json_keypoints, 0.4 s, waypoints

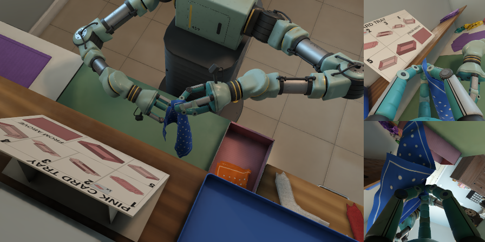R 479 56 193, -2 97 -22, -100 -2 0, 0, tips 0 -8 148, 5 4 148, -5 5 148. L 519 84 385, 66 -75 -7, -75 -66 0, 0, tips 0 6 148, 2 -7 148, -7 -4 148. Base. Camera 877 241 1191, -36 -15 -92, -44 90 3
{"right": {"points": [481.4, -60.9, 220.0, 488.6, 56.2, 193.0, 468.6, 55.8, 193.1], "thumb": [0.0, -7.8, 148.1], "index": [4.9, 4.0, 147.7], "middle": [-5.1, 4.5, 148.3]}, "left": {"points": [440.4, 174.5, 393.8, 511.7, 77.8, 385.5, 526.8, 91.0, 385.5], "thumb": [0.0, 6.0, 148.4], "index": [2.5, -7.4, 148.0], "middle": [-7.3, -4.2, 147.8]}, "base": [0.0, 0.0, 0.000]}

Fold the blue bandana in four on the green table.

{"right": {"points": [481.4, -60.9, 219.9, 509.5, 56.7, 192.9, 447.8, 55.3, 193.1], "thumb": [0.0, 21.5, 128.4], "index": [-28.3, -16.8, 117.2], "middle": [28.2, -16.5, 117.5]}, "left": {"points": [440.4, 174.3, 393.8, 495.9, 63.8, 385.6, 542.6, 104.7, 385.5], "thumb": [0.0, -24.3, 127.6], "index": [-29.0, 16.3, 117.0], "middle": [25.4, 14.7, 119.0]}, "base": [0.0, -0.1, 0.000]}
